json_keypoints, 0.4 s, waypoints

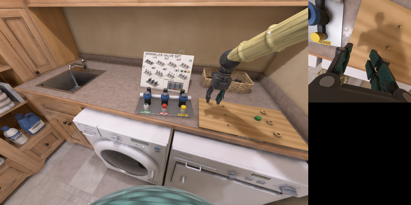R 687 -288 145, 0 1 -100, -13 -99 -1, 45. Base. Camera 135 7 557, 76 7 -65, 10 -100 0
{"arm": {"points": [687.1, -289.4, 264.6, 691.0, -256.4, 144.8, 682.6, -320.5, 144.3]}, "base": [0.0, 0.0, 0.000]}

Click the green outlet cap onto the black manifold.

{"arm": {"points": [680.9, -439.2, 242.7, 686.9, -406.9, 122.8, 674.6, -470.4, 122.5]}}
